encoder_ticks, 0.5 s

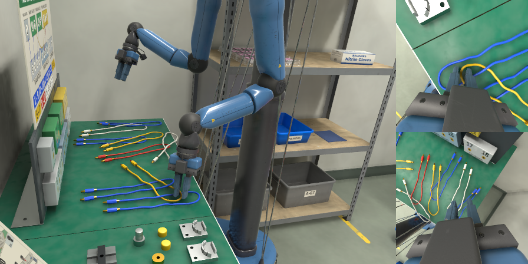R joints 34 -1 117 27 -107 -66, 431 -334 239, 34 30 -89, 67 -75 0, 24. L joints 12 -24 101 -11 -66 46, 293 302 24, 15 21 -97, 82 -58 0, 18. Torso joints 833. Base. Camera 528 1146 613, -29 -87 -39, -96 28 7
2435,2036,3379,2358,834,1299,24,2187,1771,3193,1920,1300,2573,18,833,0,0,2048

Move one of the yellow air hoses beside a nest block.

2435,2036,3378,2358,834,1299,24,2194,1778,3169,1920,1319,2571,0,833,0,0,2048
